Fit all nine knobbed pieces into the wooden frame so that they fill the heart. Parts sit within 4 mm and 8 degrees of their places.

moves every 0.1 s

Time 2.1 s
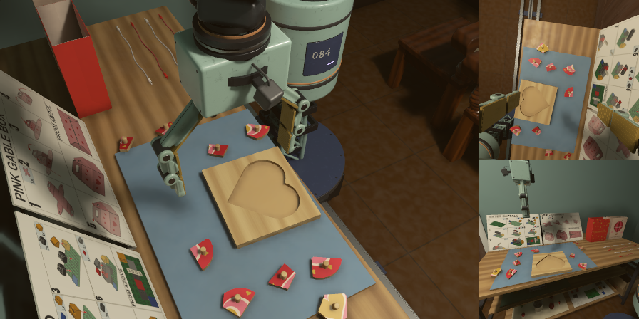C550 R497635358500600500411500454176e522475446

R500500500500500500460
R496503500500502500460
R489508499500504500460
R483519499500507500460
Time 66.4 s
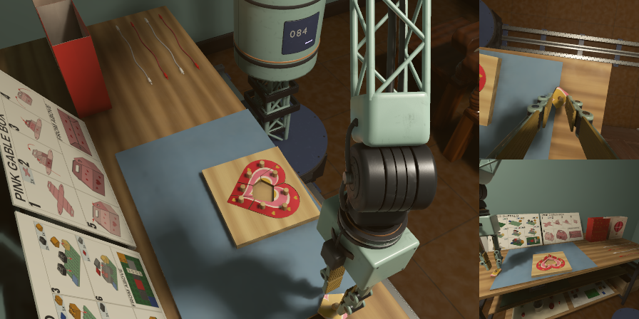C550 R544690330500600500545500411033e540530420

R500510501
R500512501
R500512500
R500510499
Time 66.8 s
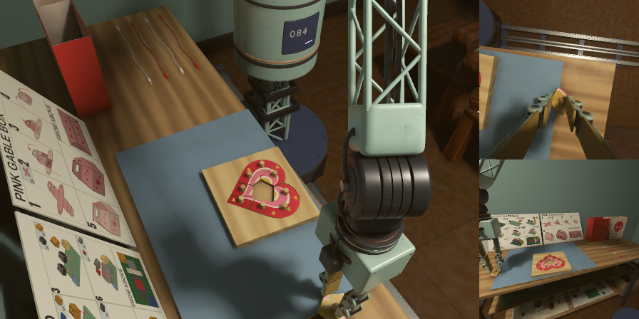C550 R544695330500600500545500411033e540532419

R500508500500500500467
hold
R500501500
hold
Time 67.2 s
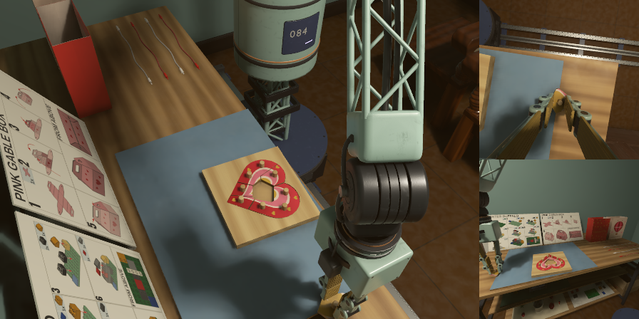C550 R544697330500600500545500411021e540534418

R500500500
hold
R500498500
R500491500
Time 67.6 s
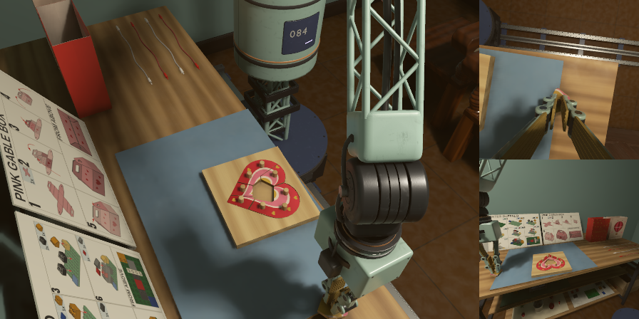C550 R544697330500600500545500411010e540534418

R499483502500501500500
R495477510500508500500
R490476521500516500500
R483479536501527500500
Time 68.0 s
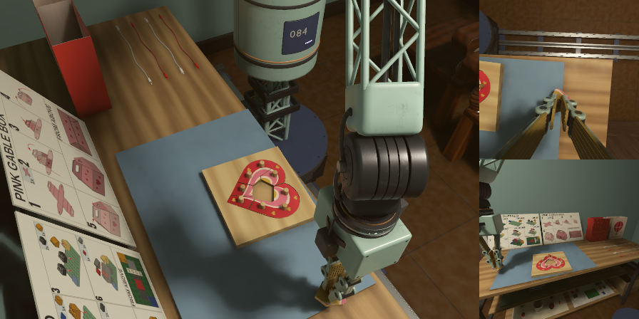C550 R541688335500600499533499406010e539524423

R477486547501535500500
R474493551502539500500
R474497553503540500500
R474500553503540500500
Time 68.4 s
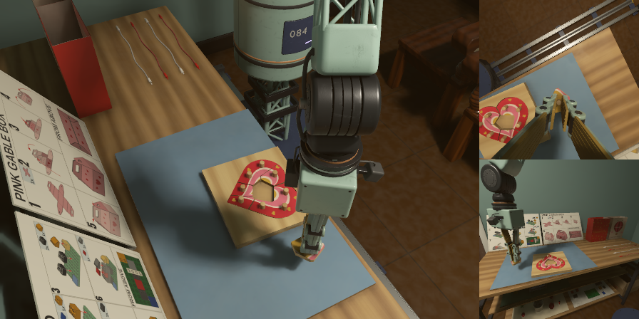C550 R531684356500600498477498403010e532509434

R474501553503540500500
R475500552503539500500
R475501551503538500500
R476504547503536500500
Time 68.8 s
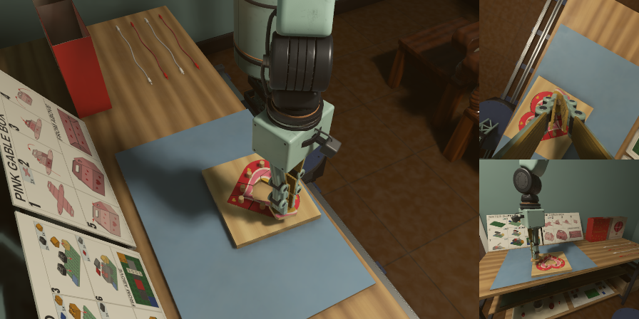C550 R520684380501600498426499433010e524499443

R479508542502532500500
R485511532503524501500
R490512521502516501500
R495512510502508501500
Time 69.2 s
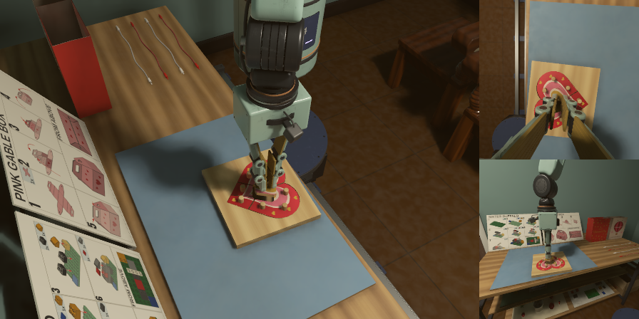C550 R513688394501600499406500466010e519497445

R498509503
R500504499
hold
hold
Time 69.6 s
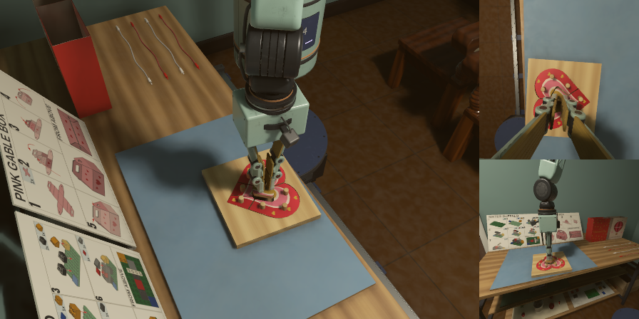C550 R512690395500600500405500468010e519498443

R500503500
R501506499
R501507499
R500506500
